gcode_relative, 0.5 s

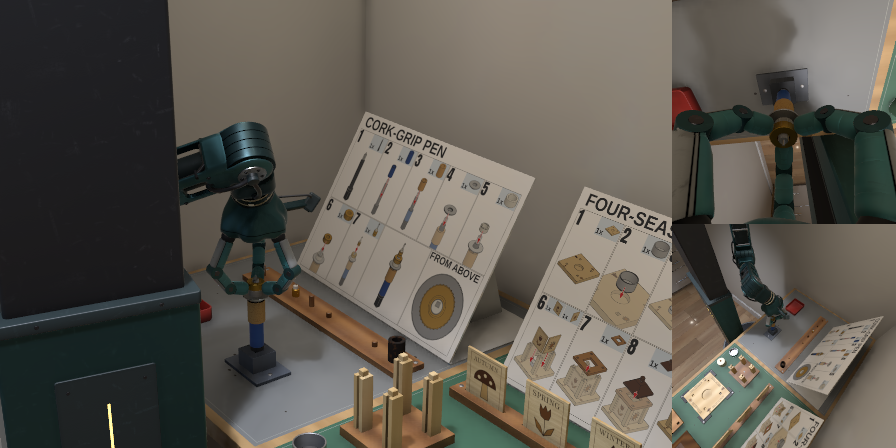R 48 -261 927, 0 0 -100, -91 42 0, 24, tips 0 -20 136, 17 10 135, -18 10 136. Base. Camera -1234 183 1584, 85 -37 -38, -40 -91 0

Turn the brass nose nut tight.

G91 G1 X0.4 Y-0.7 Z0.6 A0.3 B0.0 C-55.2 S5.7
M100 (thumb) 0.0 0.7 -0.5
M100 (index) -1.6 -0.5 -1.0
M100 (middle) 1.4 -0.4 -1.0
